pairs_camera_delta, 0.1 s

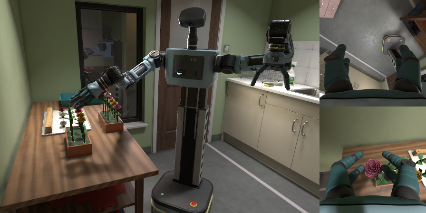R -389 -20 1013, -81 58 -10, -31 -29 91, 40, tips 19 -28 131, 19 29 131, -19 28 131, -19 -28 131. L 466 -95 923, -3 96 29, -91 -15 38, 112, tips 19 66 131, 19 -66 131, -19 -66 131, -19 66 131. Base. Camera 578, 3 -96 -29

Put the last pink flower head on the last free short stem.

R: position x=+29 y=+38 z=+29 rotation rx=-0.1 ry=+4.1 rz=+1.2 grip=-1 thumb thumb_x=+0 thumb_y=+0 thumb_z=+0 middle middle_x=+0 middle_y=-4 middle_z=-1 ring ring_x=+0 ring_y=+5 ring_z=-1 | L: position x=+1 y=+1 z=-1 rotation rx=+0.0 ry=+0.0 rz=+0.1 | base forward=+0 left=+0 turn_left=+0.0
